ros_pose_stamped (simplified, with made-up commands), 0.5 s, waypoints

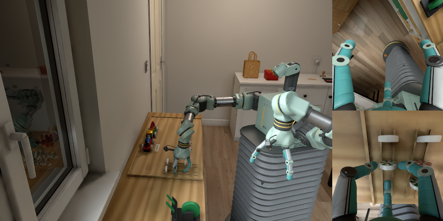R 588 -85 815, 13 -5 -99, -77 -64 -7, 52, tips 0 -34 147, 30 17 147, -30 17 147. L 364 399 1131, 0 0 -100, 85 -52 0, 142, tips 0 82 147, 71 -41 147, -71 -41 147. Base. Camera 965 1107 1697, -23 -89 -39, -97 25 0
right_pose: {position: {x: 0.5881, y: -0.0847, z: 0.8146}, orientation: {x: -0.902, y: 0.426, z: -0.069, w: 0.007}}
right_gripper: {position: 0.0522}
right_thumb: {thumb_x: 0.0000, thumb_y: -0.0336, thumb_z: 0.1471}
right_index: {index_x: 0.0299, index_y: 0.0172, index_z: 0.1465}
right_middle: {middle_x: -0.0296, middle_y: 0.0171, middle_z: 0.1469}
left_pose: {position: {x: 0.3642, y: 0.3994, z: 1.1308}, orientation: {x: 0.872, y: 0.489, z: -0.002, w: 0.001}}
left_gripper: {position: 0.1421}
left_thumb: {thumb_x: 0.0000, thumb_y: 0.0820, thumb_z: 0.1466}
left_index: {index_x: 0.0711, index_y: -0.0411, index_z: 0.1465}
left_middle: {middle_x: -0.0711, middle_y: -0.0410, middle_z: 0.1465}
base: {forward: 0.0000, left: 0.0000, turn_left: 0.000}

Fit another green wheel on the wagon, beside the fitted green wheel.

right_pose: {position: {x: 0.5881, y: -0.0847, z: 0.8118}, orientation: {x: -0.902, y: 0.426, z: -0.070, w: 0.007}}
right_gripper: {position: 0.0359}
right_thumb: {thumb_x: 0.0000, thumb_y: -0.0238, thumb_z: 0.1451}
right_index: {index_x: 0.0222, index_y: 0.0128, index_z: 0.1446}
right_middle: {middle_x: -0.0202, middle_y: 0.0115, middle_z: 0.1449}
left_pose: {position: {x: 0.3638, y: 0.3994, z: 1.1309}, orientation: {x: 0.872, y: 0.489, z: -0.002, w: 0.001}}
base: {forward: -0.0001, left: 0.0000, turn_left: 0.000}
